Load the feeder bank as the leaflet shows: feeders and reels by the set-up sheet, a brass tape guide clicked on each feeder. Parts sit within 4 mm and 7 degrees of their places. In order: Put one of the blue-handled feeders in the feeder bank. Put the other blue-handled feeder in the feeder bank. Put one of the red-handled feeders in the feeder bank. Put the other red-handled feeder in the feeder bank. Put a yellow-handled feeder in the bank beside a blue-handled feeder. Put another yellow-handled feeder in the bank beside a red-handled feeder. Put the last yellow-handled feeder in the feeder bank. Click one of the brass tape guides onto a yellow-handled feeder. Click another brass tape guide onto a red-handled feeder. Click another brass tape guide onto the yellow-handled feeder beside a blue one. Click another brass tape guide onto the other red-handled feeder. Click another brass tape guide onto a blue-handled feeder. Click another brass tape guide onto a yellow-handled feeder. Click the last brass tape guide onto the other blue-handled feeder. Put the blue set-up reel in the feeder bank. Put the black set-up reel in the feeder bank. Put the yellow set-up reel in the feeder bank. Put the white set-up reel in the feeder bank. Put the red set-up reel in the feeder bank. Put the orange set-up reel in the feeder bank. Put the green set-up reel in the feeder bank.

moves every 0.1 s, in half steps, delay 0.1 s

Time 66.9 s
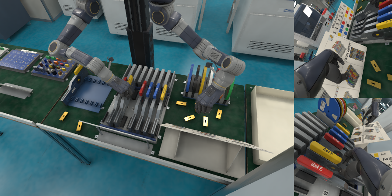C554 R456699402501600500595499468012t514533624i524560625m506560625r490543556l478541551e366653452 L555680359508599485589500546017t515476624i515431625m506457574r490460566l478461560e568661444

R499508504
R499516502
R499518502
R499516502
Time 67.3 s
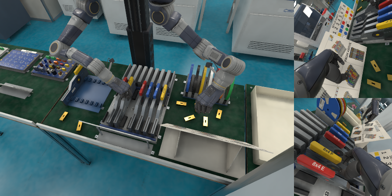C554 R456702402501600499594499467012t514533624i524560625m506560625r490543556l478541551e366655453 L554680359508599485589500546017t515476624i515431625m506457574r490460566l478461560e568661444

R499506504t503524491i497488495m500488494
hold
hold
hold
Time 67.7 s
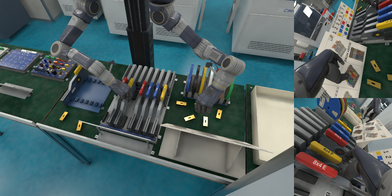C554 R456705402501600499594498467012t514533624i523560625m506560625r490543556l478541551e367657454 L555680359508599485589500546017t515476624i515431625m506457574r490460566l478461560e568661444

R499500502t502512496i499494498m500494497
R499496502t500499500i501500500m499500500
R499490502t500498500i500501500m500501500
R499484502t500498500i500503500m500503500e496488493
R497472503t500497500i499504500m500504500e493482492
R494460506e491482492
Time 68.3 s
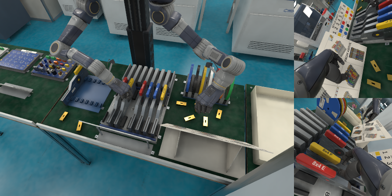C554 R456702402501600499594499467018t514530624i523563625m506563625r490543556l478541551e367656453 L555680359508599485589500546017t515476624i515431625m506457574r490460566l478461560e568661444

R479452513i500501500r500499502l500499502e480482504
R459454523t501500500i501500500r500498506l500498505e467484521
R435470535i501500500r500499504e455494550
R415490545r500497504e448502575
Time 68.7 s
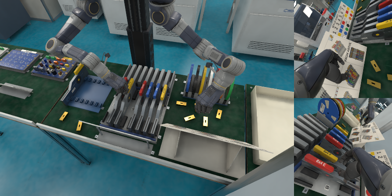C554 R450693405501600498594498467022t514528624i523565625m506566626r490541560l478540554e362652455 L555680359508599485589500546017t515476624i515431625m506457574r490460566l478461560e568661444

R405498552r500498504l501500502e448502589
R403500553e454500594
R403500551502498501500l501500502
R403500551r500501502l500500502
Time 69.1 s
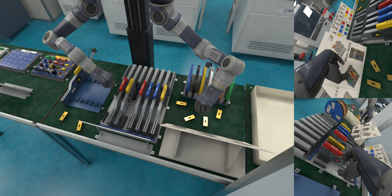C554 R429692416501600498594498467022t515528624i524565625m506566626r490539564l479539557e351652474 L554680359508599485589500546017t515476624i515431625m506457574r490460566l478461560e568661444

R403500551
R403500551l500500502e484488597
R403500553e490484595
R401500553502498501500e497484587
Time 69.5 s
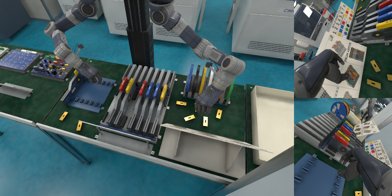C554 R409692426501600499594498467022t515528624i524565625m506566626r490540566l478539559e346652497 L554680359508599485589500546017t515476624i515431625m506457574r490460566l478461560e568661444

R403500551e503486579
R402500549e506484574
R402500549501498502500e510486566
R403500551e509480556
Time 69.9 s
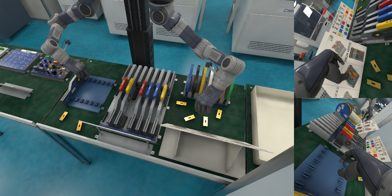C554 R388692437501600499595499468022t515528624i524565625m506566626r490540566l479539560e346649516 L554680359508599485589500546017t515476624i515431625m506457574r490460566l478461560e568661444

R406502550
R415508543
R440528531
R468548518
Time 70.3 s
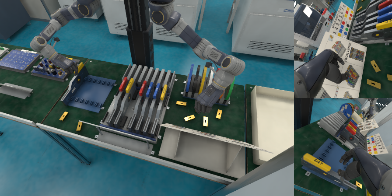C554 R368693447501600499595499468022t515528624i524565625m506566626r490540566l479539560e349646527 L554680359508599485589500546017t515476624i515431625m506457574r490460566l478461560e568661444

R488550508
R497542503e503508495
R501536502
R501530502
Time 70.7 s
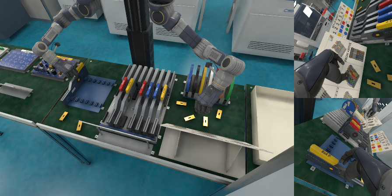C554 R366704448501600500595499469022t515528624i524565625m506566626r490540566l479539560e351649528 L554680359508599485589500546017t515476624i515431625m506457574r490460566l478461560e568661444

R501518502
hold
hold
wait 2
R499502502t500505500i500496500m500495500
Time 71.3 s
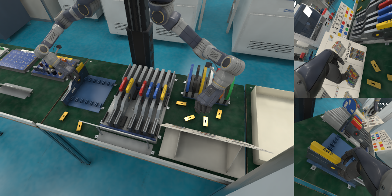C554 R366707448500600500595500469022t515528624i524565625m506566626r490540566l479539560e352651528 L554680359508599485589500546017t515476624i515431625m506457574r490460566l478461560e568661444

R499504502i500495500m500494500
R501504502t500505500i500495500m500494500
Rt500501499i500499499m500498499
Rt501510497i499495498m500495497r500500499l500500499
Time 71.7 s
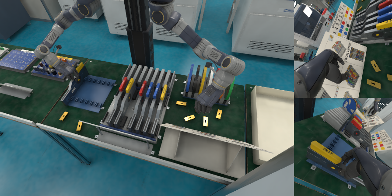C554 R366708448500600500595500469015t515531625i524561626m506561626r490540566l479539560e352651528 L554680359508599485589500546017t515476624i515431625m506457574r490460566l478461560e568661444

Rt502520493i498491497m500492495r500500497l501500497
Rt503525491i498489496m499489495
Rm499489495r500500497l501501497
Ri498489496r500500497
R501496502t503523491l500500498
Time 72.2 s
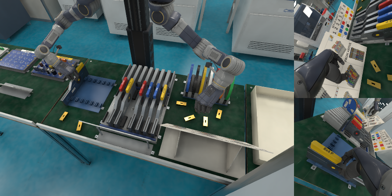C554 R366708448500600500595500469013t515533624i523561625m506561625r490540563l479540556e352651528 L554680359508599485589500546017t515476624i515431625m506457574r490460566l478461560e568661444

R501480502r500500497l500500498
R501460502
R504432499500500500500r500501497l500501498
R511410496e480464496
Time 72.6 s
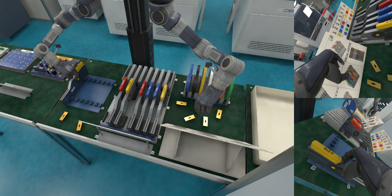C554 R366705448500600500595500469013t515533624i523561625m506561625r490540559l479540554e352650528 L554680359508599485589500546017t515476624i515431625m506457574r490460566l478461560e568661444

R535422483e479470486
R558448472r499501498l500501498e482490470
R579474457e482502455
R591490449e482508443
